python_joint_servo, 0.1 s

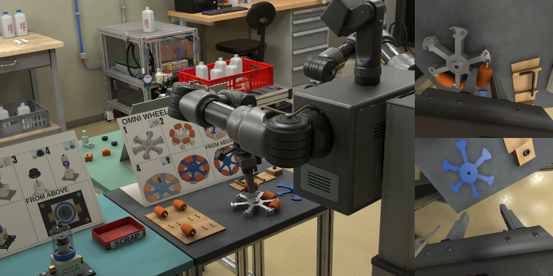R joints 109 37 -113 131 -72 4 -68, 409 -244 952, 0 0 -100, 94 -34 0, 70. L joints 93 3 -106 92 -68 7 56, 477 -1 885, -7 -10 -99, 83 -55 0, 29. Torso joints 733. Base. Camera -805 1187 1697, 73 -58 -34, -64 -77 -5
right.servo_j([1.896, 0.646, -1.972, 2.294, -1.252, 0.063, -1.190])
right.gripper.move(0.070)
left.servo_j([1.630, 0.050, -1.854, 1.604, -1.190, 0.120, 0.976])
left.gripper.move(0.029)
torso.move(0.733)
base.move(0.000, 0.000, 0.000)

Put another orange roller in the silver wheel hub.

left.servo_j([1.626, 0.046, -1.856, 1.601, -1.189, 0.112, 0.981])
left.gripper.move(0.021)
